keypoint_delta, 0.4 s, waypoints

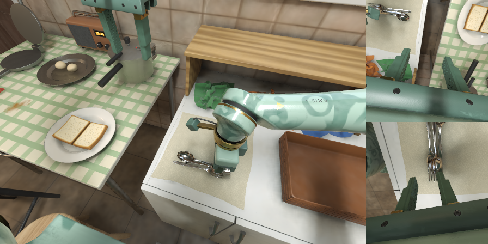R 101 437 200, 0 100 -1, 17 1 99, 34. L -101 168 313, 0 100 0, -93 0 37, 57. Base. Head 19 52. Camera 545, 0 79 62, 100 0 0

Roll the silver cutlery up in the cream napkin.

R525507472496500501502500500 L498605476536500512466500490 B500500500
